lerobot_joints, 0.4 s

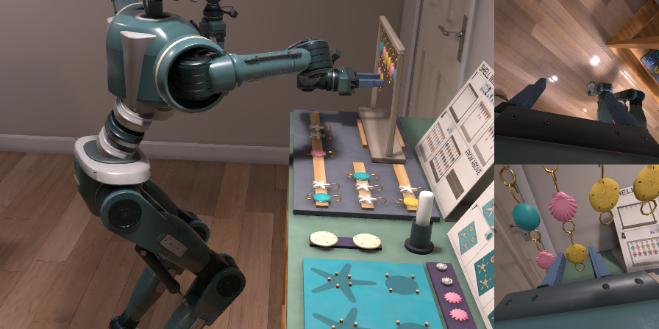R joints 95 5 -120 76 14 -93 -62, 672 -95 158, 89 -45 2, -45 -89 -1, 44. L joints -4 108 5 111 106 -84 22, 362 431 130, 0 0 -100, 0 -100 0, 110. Torso joints 277. Base. Camera -469 -1621 722, 39 82 -41, 91 -42 2
{"right_j1.pos": 94.8, "right_j2.pos": 5.1, "right_j3.pos": -120.1, "right_j4.pos": 75.8, "right_j5.pos": 13.7, "right_j6.pos": -93.3, "right_j7.pos": -62.2, "right_grip.pos": 40, "left_j1.pos": -4.3, "left_j2.pos": 107.6, "left_j3.pos": 4.5, "left_j4.pos": 111.3, "left_j5.pos": 106.4, "left_j6.pos": -83.6, "left_j7.pos": 21.8, "left_grip.pos": 100, "t1.pos": 276.6, "forward.pos": 0.0, "left.pos": 0.0, "turn_left.pos": 0.0}

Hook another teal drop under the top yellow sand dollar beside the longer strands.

{"right_j1.pos": 96.4, "right_j2.pos": 7.6, "right_j3.pos": -116.4, "right_j4.pos": 82.7, "right_j5.pos": 18.5, "right_j6.pos": -95.4, "right_j7.pos": -64.1, "right_grip.pos": 40, "left_j1.pos": -4.4, "left_j2.pos": 107.7, "left_j3.pos": 4.6, "left_j4.pos": 111.3, "left_j5.pos": 106.4, "left_j6.pos": -83.6, "left_j7.pos": 21.8, "left_grip.pos": 100, "t1.pos": 276.7, "forward.pos": -0.1, "left.pos": -0.1, "turn_left.pos": 0.0}
